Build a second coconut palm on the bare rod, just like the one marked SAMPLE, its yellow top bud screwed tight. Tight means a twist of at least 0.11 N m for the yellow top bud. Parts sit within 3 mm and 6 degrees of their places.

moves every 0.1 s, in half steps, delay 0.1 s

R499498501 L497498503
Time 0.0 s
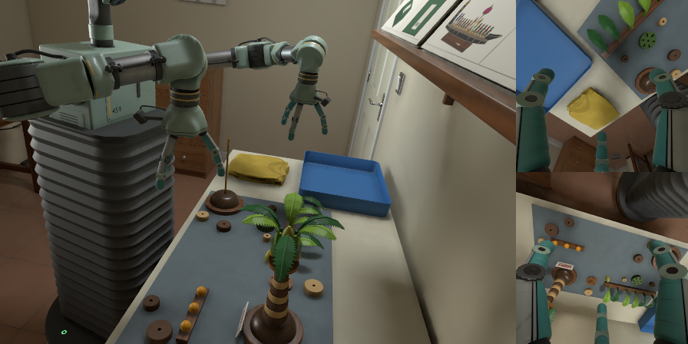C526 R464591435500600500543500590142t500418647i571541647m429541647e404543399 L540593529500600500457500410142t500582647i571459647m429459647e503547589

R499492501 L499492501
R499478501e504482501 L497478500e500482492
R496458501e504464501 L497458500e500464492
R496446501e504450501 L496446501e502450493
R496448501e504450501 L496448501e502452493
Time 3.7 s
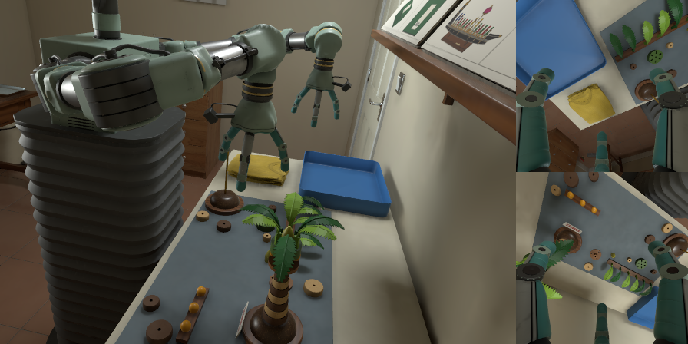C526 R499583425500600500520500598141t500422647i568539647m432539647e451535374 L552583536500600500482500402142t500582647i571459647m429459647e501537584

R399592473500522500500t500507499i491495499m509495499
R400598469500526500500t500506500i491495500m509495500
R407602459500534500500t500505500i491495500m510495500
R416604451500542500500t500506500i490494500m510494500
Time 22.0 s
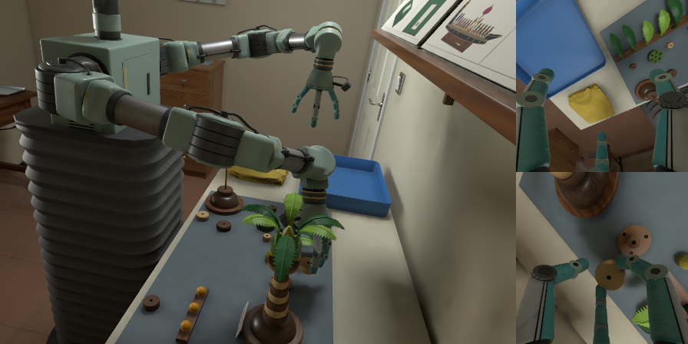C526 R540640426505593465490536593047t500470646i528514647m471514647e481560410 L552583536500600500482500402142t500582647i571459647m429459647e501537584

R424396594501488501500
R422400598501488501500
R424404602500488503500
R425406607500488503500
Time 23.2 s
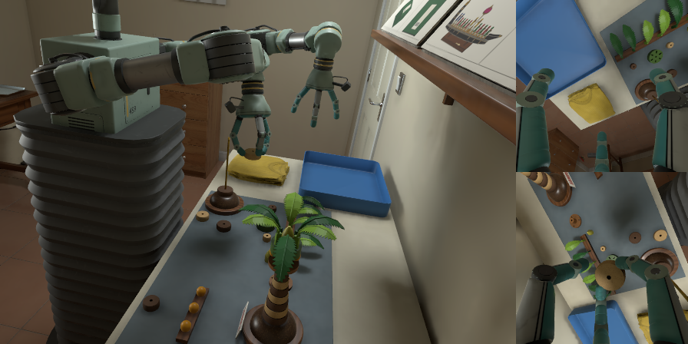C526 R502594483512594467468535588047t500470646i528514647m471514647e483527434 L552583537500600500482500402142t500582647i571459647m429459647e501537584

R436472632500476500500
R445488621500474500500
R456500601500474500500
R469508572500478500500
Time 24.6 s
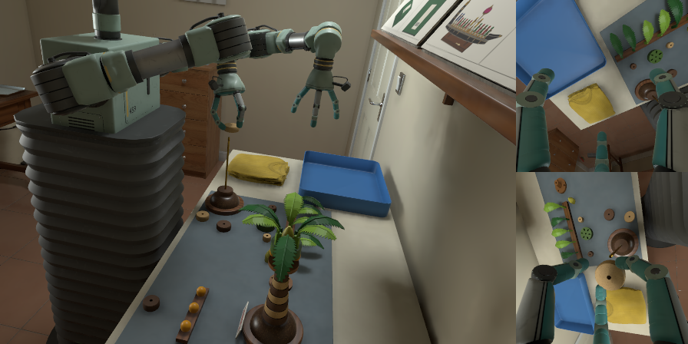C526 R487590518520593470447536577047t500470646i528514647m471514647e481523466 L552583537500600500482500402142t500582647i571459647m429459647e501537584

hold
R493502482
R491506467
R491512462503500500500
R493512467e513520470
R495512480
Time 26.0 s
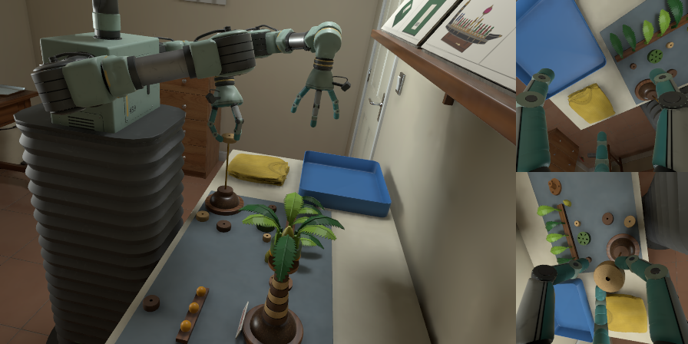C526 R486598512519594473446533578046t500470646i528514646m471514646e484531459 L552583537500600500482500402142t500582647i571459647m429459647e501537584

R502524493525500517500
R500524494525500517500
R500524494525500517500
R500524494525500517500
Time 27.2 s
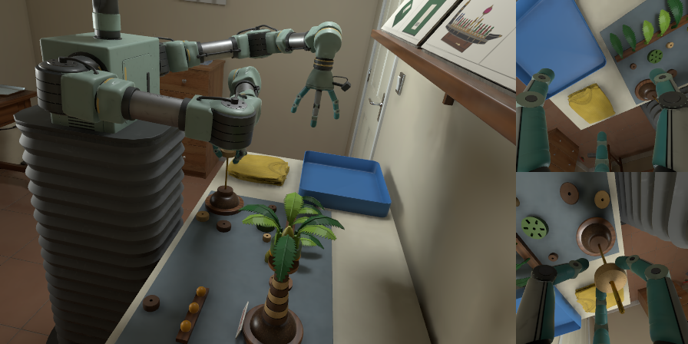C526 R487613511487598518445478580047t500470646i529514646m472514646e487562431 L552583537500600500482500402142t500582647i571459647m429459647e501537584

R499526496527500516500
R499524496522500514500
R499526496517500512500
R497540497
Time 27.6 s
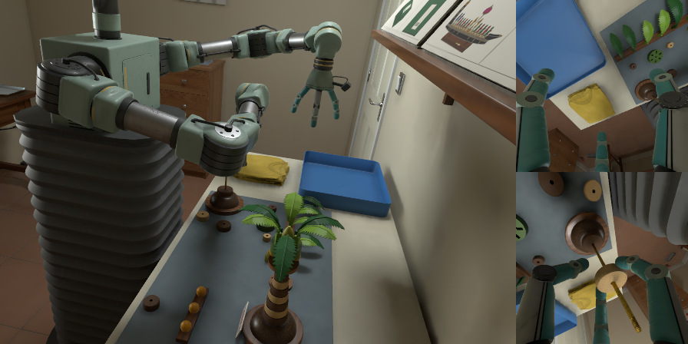C526 R487618511478592533448461576047t500470646i529514646m472514646e484573424 L552583537500600500482500402142t500582647i571459647m429459647e501537584

R497558500
R497570500
R496576499
R497574497
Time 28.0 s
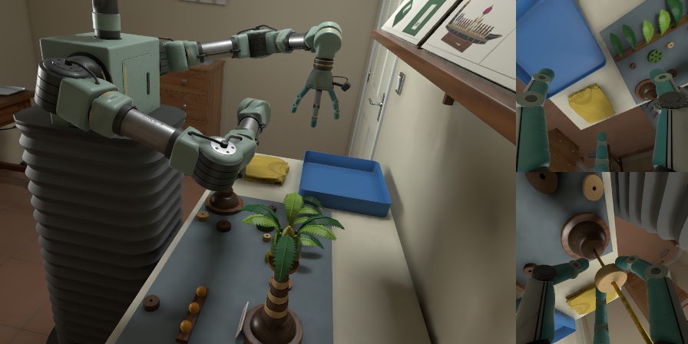C526 R487627511475590536449456574047t500470646i529514646m472514646e481581423 L552583537500600500482500402142t500582647i571459647m429459647e501537584

R497570497
R499552499
R497536500
R497516500t500498500i497501499m502501499
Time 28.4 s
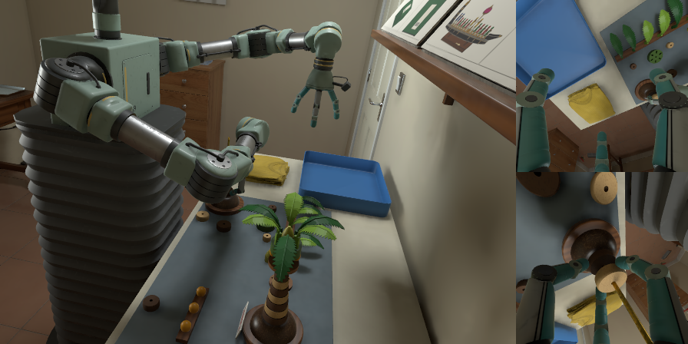C526 R487640511475590536449456574047t500470646i529514646m472514646e479588423 L552583537500600500482500402142t500582647i571459647m429459647e501537584

Rt500493501i502504500m497504500
Rt500490501i506506500m494506500
R497498497i506505500m493506500
Rm495503500
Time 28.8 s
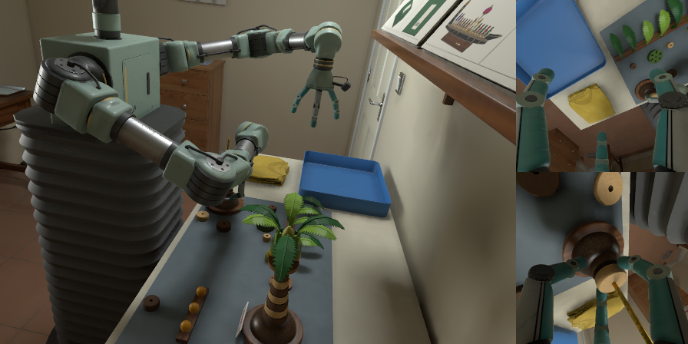C526 R487642511475590536449456574055t500464646i531517646m469517646e478590424 L552583537500600500482500402142t500582647i571459647m429459647e501537584

Rm498501500
hold
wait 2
R504480490
R513464476
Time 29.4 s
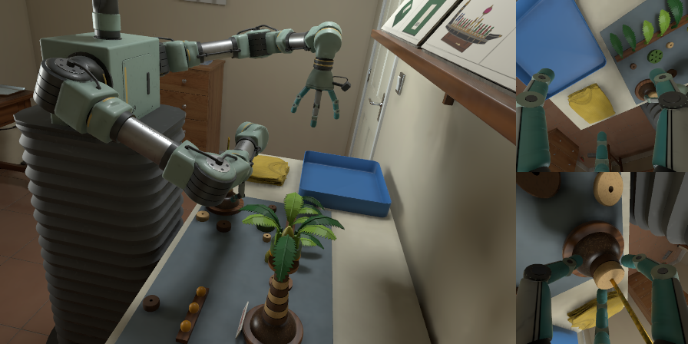C526 R487642511475590536449456574065t500460647i535520646m465520646e478590423 L552583537500600500482500402142t500582647i571459647m429459647e501537584

R527454454
R533462434497500497500t500503500i497498500m503498500
R525480425490500493500t500503499i496498499m504498499
R508500422480500486500t500503500i498499500m502499500
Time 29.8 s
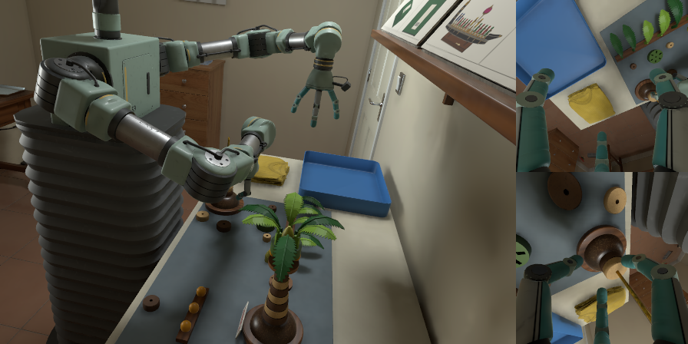C526 R492636502476591535449458575062t500461647i534520646m466520646e479585418 L552583537500600500482500402142t500582647i571459647m429459647e501537584

R488522419468500478500t500503500i497498500m503498500
R478536415459500473500t500503500i497498500m503498500
R473540418459500473500t500499500i500500501m500500501
R474536428465500476500
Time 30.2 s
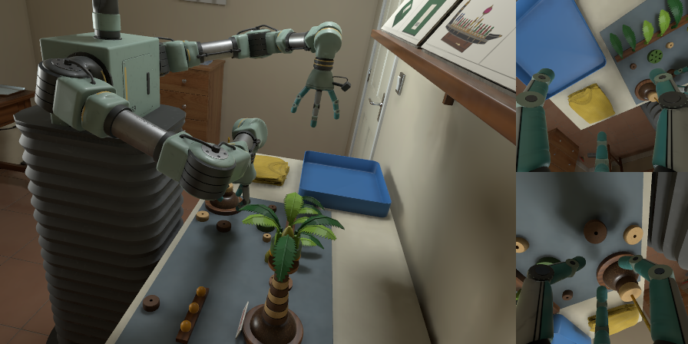C526 R491640488489598517444480581055t500464646i531518646m469517646e478579411 L552583537500600500482500402142t500582647i571459647m429459647e501537584

R481526446473500481500t500498500
R486518463482500487500
R493508482
hold
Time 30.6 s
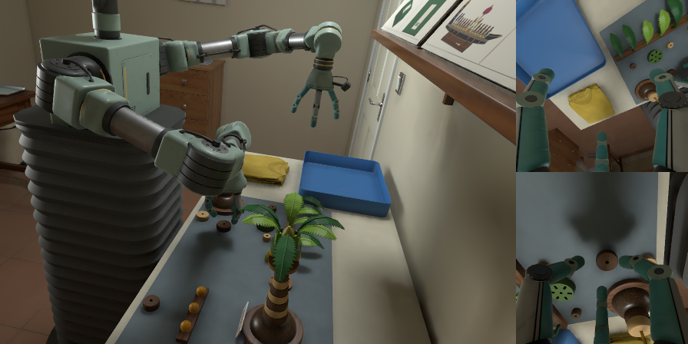C526 R488645478500600502443498582058t500462646i532518647m468518647e478576409 L552583537500600500482500402142t500582647i571459647m429459647e501537584

R497498497497500500500
hold
hold
R499514499
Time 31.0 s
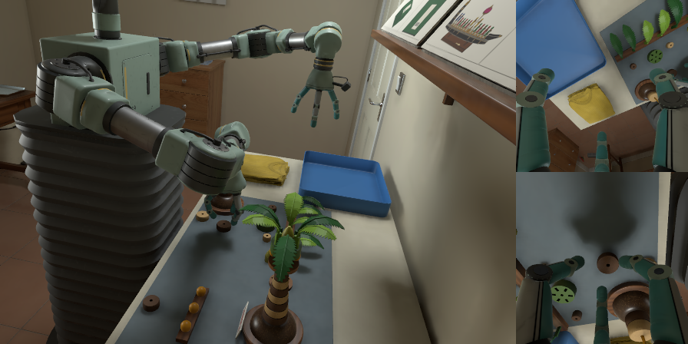C526 R488646477500600500443500582058t500462646i532518647m468518647e478575409 L552583537500600500482500402142t500582647i571459647m429459647e501537584

R500530497
R499544496
R499544496
R497536497
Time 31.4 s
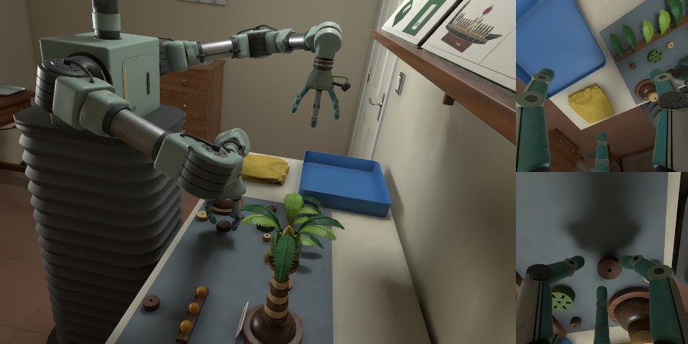C526 R489651477500600500443500582058t500462646i532518647m468518647e477578409 L552583537500600500482500402142t500582647i571459647m429459647e501537584

R499526499t500504500i495497499m505497499
R497514500t500511500
Ri495497499
R499500499t500505500i496498500m504498500
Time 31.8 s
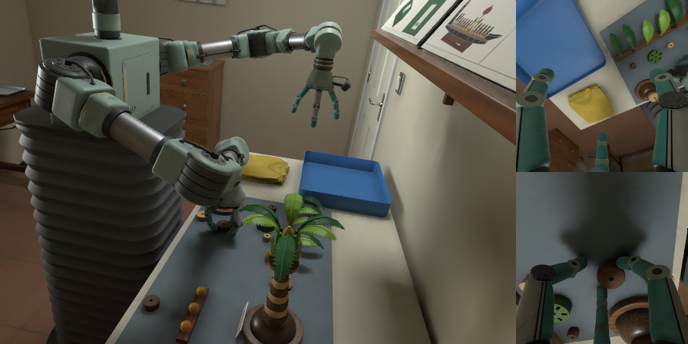C526 R489656477500600500443500582048t500469646i529516646m472516646e476582410 L552583537500600500482500402142t500582647i571459647m429459647e501537584

Ri499500500m501500500
Rt500501499i496498499m504498499
hold
Rt500503499i495498499m505498499
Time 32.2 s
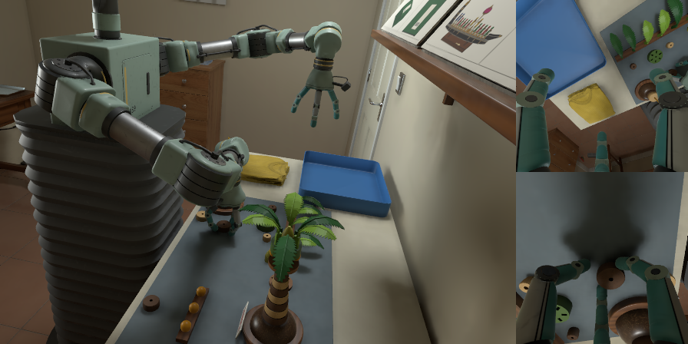C526 R489656477500600500443500582044t500473646i528515646m472515646e476582410 L552583537500600500482500402142t500582647i571459647m429459647e501537584

Rt500502500
hold
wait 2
R499472501
R498444507
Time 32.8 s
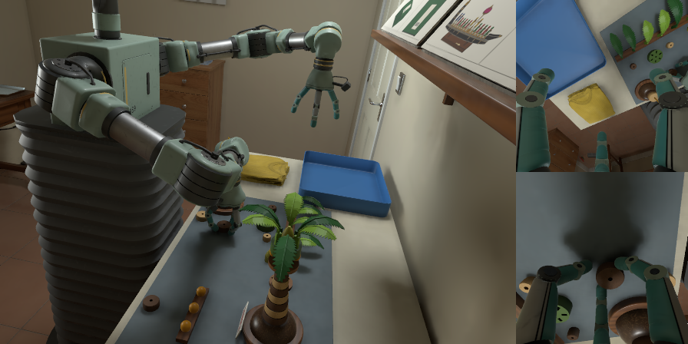C526 R489656477500600500443500582042t500475646i527514646m473515646e476582410 L552583537500600500482500402142t500582647i571459647m429459647e501537584

R500410525
R499390545
R502372562
R503362569
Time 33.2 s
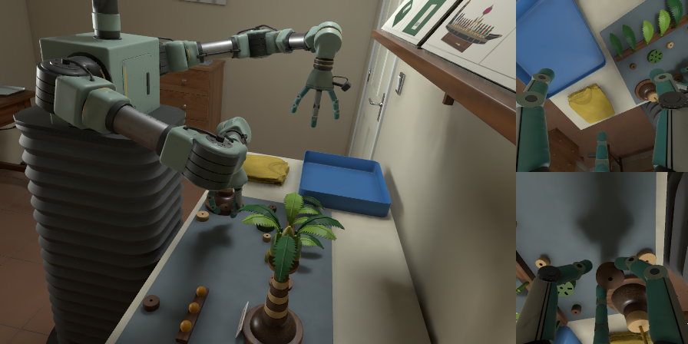C526 R489641482500600500443500582042t500475646i527514646m473515646e480574412 L552583536500600500482500402142t500582647i571459647m429459647e501537584

R506356569
R510354565
R515354558
R519356551
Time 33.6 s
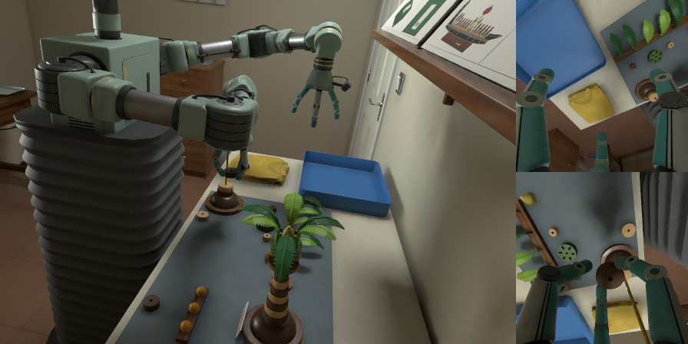C526 R491615494500600500443500582041t500475646i527514646m473515646e486558423 L552583537500600500482500402142t500582647i571459647m429459647e501537584

R519368548
R512388550
R492426561
R475458569
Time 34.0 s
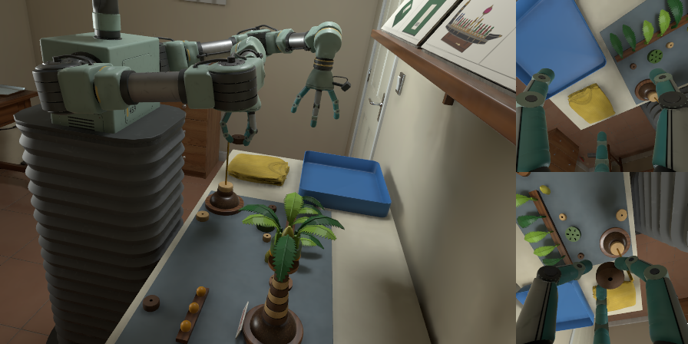C526 R494593504500600500443500582041t500475646i527514646m473515646e487541433 L552583537500600500482500402142t500582647i571459647m429459647e501537584

R469486563
R474498545
R483502522
R490500507
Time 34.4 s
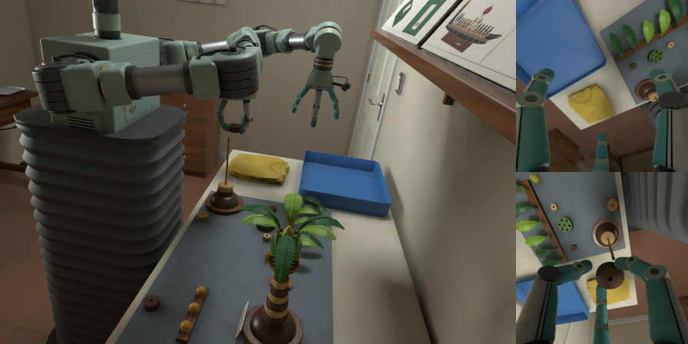C526 R490591514500600499443500582041t500475646i527514646m473515646e487538444 L552583537500600500482500402142t500582647i571459647m429459647e501537584

hold
hold
hold
R489504489
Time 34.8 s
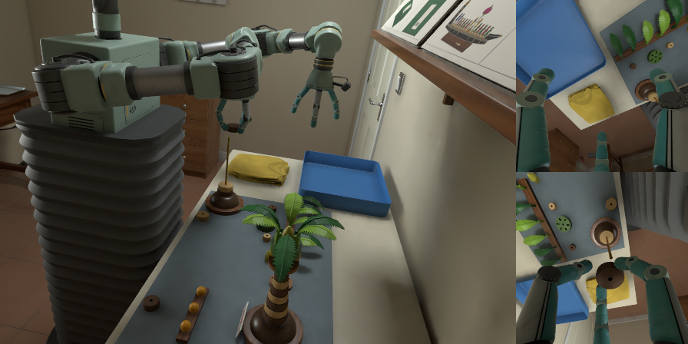C526 R489591515500600500443500582041t500475646i527514646m473515646e487538445 L552583536500600500482500402142t500582647i571459647m429459647e501537584

R483512480
R482518476
R485518481
R492514489
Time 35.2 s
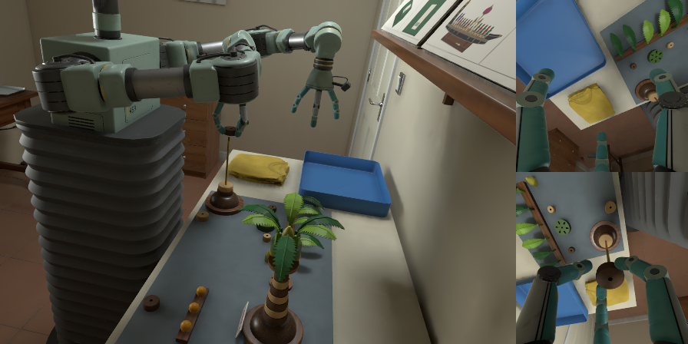C526 R487593512500600500443500582041t500475646i527514646m473515646e487540443 L552583537500600500482500402142t500582647i571459647m429459647e501537584

R494510494
R496510499
R496514499
R496522499
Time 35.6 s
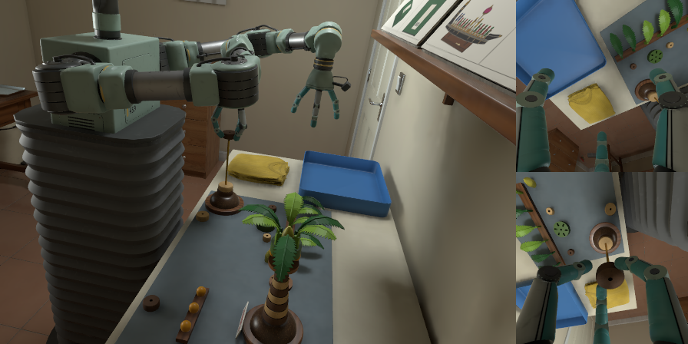C526 R487596511500600500443500582041t500475646i527514646m473515646e487542442 L552583537500600500482500402142t500582647i571459647m429459647e501537584

R497530497504500501500
R499534496510500507500m504499499
R500536494517500512500
R500536494522500514500e498578458 Le503504494
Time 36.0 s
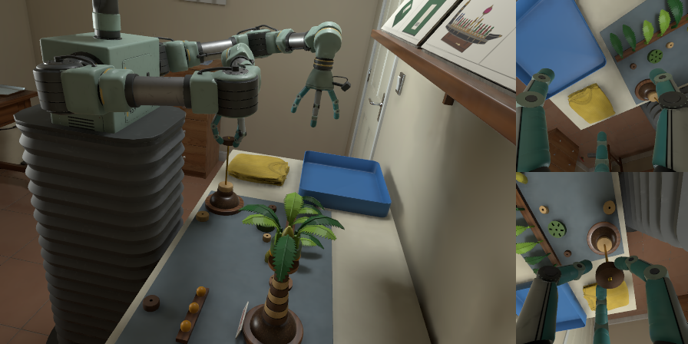C526 R487601511497600503443496582041t500475646i527514646m473514646e488546440 L552583537500600500482500402142t500582647i571459647m429459647e501537584

R499536496527500516500
R499538496527500516500
R499538496525500517500
R499538496525500517500
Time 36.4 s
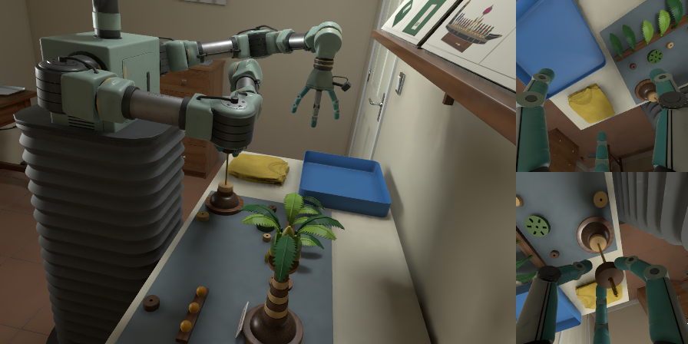C526 R487608511487598518444478580041t500475646i527514646m473514646e487560432 L552583536500600500482500402142t500582647i571459647m429459647e501537584

R500536497525500517500
R500536497524500516500
R499536496521500513500
R499544496
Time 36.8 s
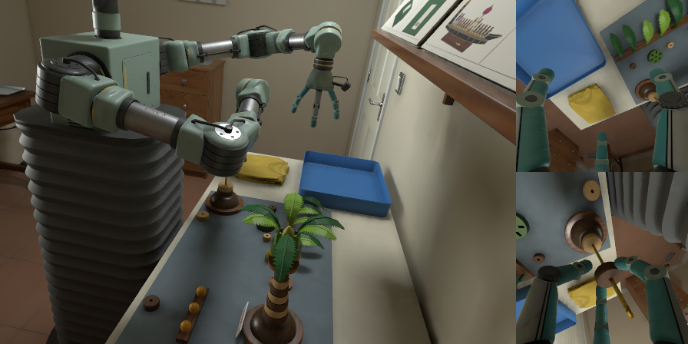C526 R487615511477592532448461576041t500475646i527514646m473514646e484573426 L552583537500600500482500402142t500582647i571459647m429459647e501537584

R497554497
R499566499
R497570500
R496572499
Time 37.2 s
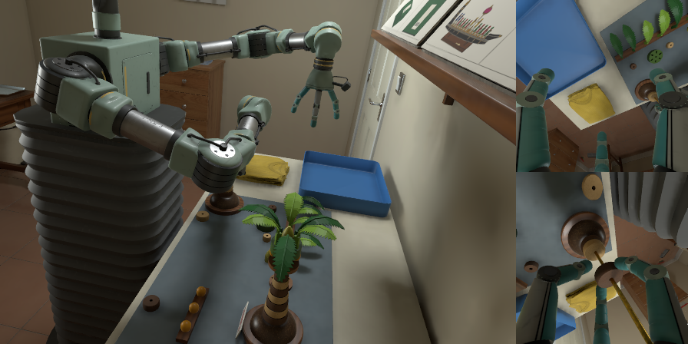C526 R487625511475590536449456574041t500475646i527514646m473514646e481581424 L552583537500600500482500402142t500582647i571459647m429459647e501537584

R497566497
R497552497
R499534499
R497516500t500497500i498501499m501501499
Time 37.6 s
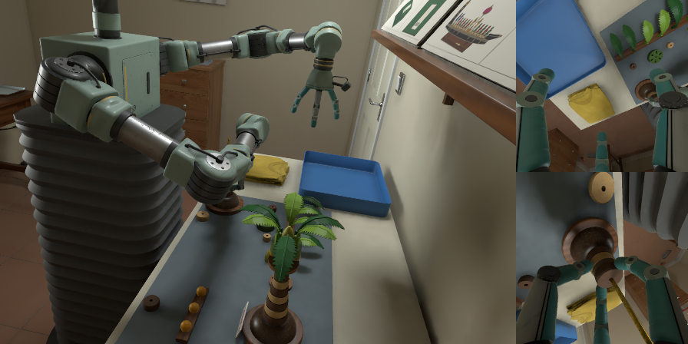C526 R487637511475590536449456574041t500475646i527514646m473514646e479588424 L552583537500600500482500402142t500582647i571459647m429459647e501537584

Rt500491501i503503500m497503500
Rt500488501i506505500m494505500
Rt500490501m494505501
hold
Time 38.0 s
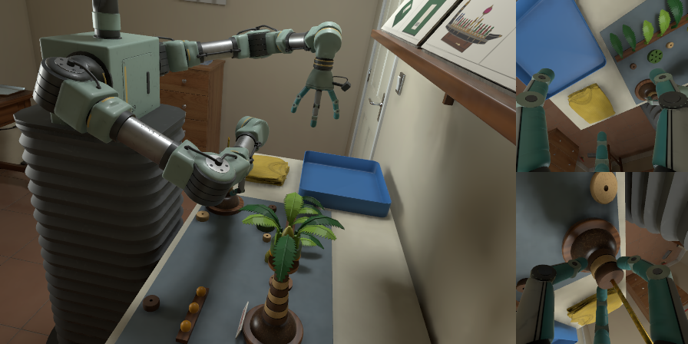C526 R487638511475590536449456574054t500465647i531517646m470517646e478590424 L552583537500600500482500402142t500582647i571459647m429459647e501537584

Rm498501500
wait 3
R504480487 L486516505
R513464473 L474540511
R526456452501498499500 L459574524
